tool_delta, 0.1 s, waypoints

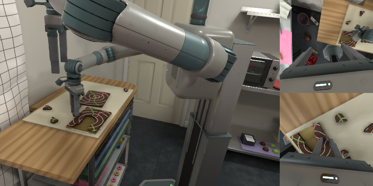R -302 574 980, 0 100 0, -68 0 73, 31. L -265 222 707, 0 100 0, -14 0 99, 128. Base. Camera 634, 4 40 92, 100 -10 0

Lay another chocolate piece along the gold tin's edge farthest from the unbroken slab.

R520438507501500590495 L500500500500500500500 B500500500
